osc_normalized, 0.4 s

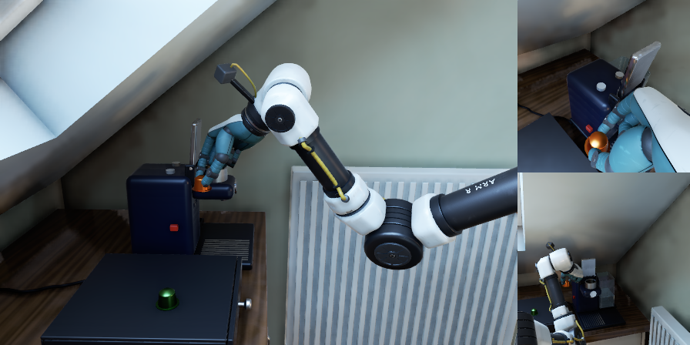R 549 -434 223, 45 21 -87, 42 -91 0, 11, tips 15 29 124, 15 64 125, 7 45 62, -10 42 56, -22 42 51. Camera 475 256 441, -4 -96 -29, -100 4 1

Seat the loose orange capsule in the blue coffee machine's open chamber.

[-0.126, -0.477, 0.150, 0.010, -0.005, -0.072, 1.00, 0.000, 0.000, 0.000, 0.000, 0.000, 0.000, 0.000, 0.000, 0.000, 0.000, 0.000, 0.000, 0.000, 0.000, 0.000]
